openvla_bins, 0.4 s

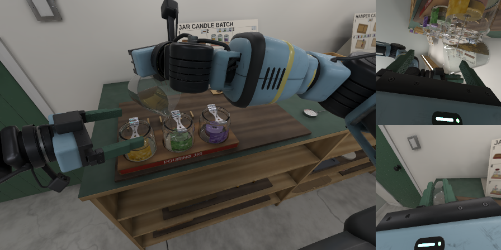R -117 -186 403, -58 -43 69, 81 -40 43, 22. L -134 3 340, 77 -22 60, -61 -53 58, 108. Base. Head -16 42. Camera 405, 0 -74 -68

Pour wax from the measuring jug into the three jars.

129 128 127 129 127 129 1 128 128 128 128 128 128 251 128 128 128 128 128
